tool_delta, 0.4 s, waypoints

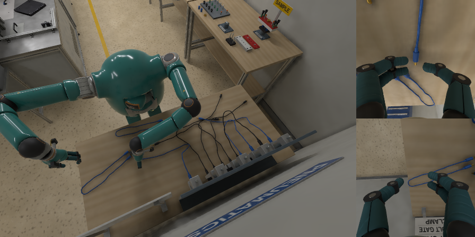R -509 798 174, 0 100 -1, 92 0 40, 50, tips 0 -34 146, 12 33 147, -12 33 147. L -213 943 232, -16 99 -4, 23 0 -97, 26, tips 0 22 129, 12 -21 130, -12 -21 130. Base. Camera 974, 2 88 47, 100 -2 0

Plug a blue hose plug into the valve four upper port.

R500500500500500500501t500500500i500500500m500500500 L501500504500500500501t500500500i500500500m500500500
